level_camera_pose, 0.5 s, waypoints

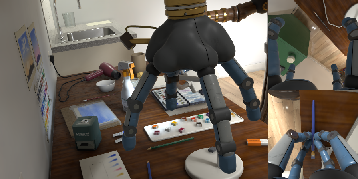R 220 506 1572, 0 100 0, -88 0 47, 13, tips 0 -17 178, 15 1 177, 1 16 178, -16 -1 178. L 69 237 448, 0 100 0, -23 0 97, 195, tips 0 110 179, 110 0 179, 0 -110 179, -110 0 179. Base. Camera 526, -4 34 94, 99 12 0
R555627643500600500412500547013t500500500i500500500m500500500r500500500 L517559362500600500477500597195t500500500i500500500m500500500r500500500 B500500500

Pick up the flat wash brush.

R555624643500600500411500546000t500503498i496497498m498495497r506502497
